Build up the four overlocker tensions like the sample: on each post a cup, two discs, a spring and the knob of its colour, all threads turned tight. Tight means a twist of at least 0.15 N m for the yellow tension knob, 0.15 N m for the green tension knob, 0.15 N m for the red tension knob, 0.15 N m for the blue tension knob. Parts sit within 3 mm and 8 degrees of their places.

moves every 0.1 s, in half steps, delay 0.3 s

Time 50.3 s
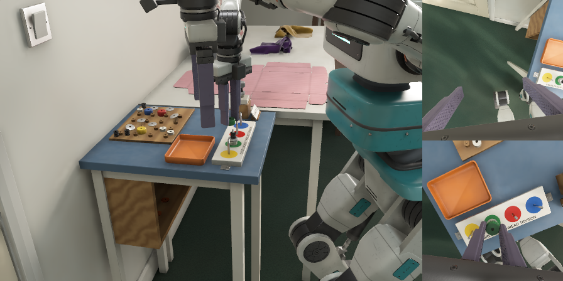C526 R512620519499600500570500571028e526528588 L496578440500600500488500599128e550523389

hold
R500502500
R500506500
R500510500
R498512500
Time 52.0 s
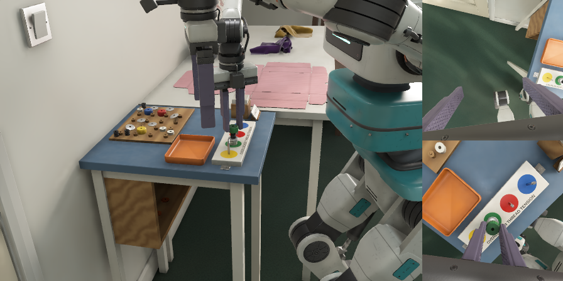C526 R513625517500600500597500524028e525529586 L496578440500600500488500599128e550523389

R500504502500602500500
R500504502500602500500e502484488
R500504502500602500500
R500504502500602500500
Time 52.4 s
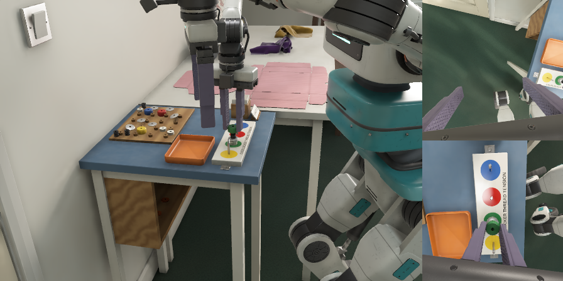C526 R513625517500600500581500442028e525526585 L496578440500600500488500599128e550523389

R500504502500602500500
R500504502500602500500
R502504500500602500500e500502500
R502504500500602500500
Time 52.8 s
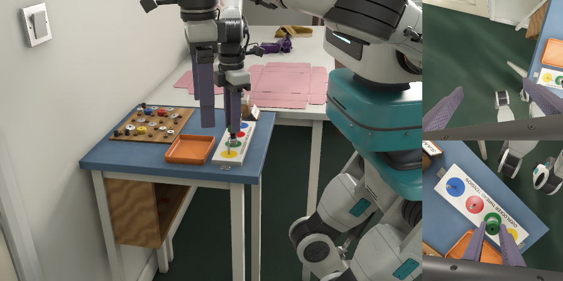C526 R513625517500600500527500404028e526523583 L496578440500600500488500599128e550523389

R502504500500602500500
R502504500500602500500e498502500
R502504500500602500500
R502504500498602500500
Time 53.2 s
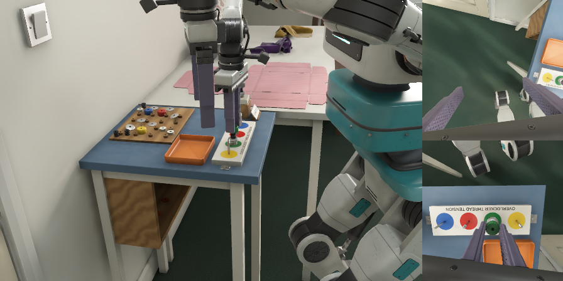C526 R513625517500600500452500412028e526522582 L496578440500600500488500599128e550523389

R502504500498594500500
R500504500500560500500
hold
hold
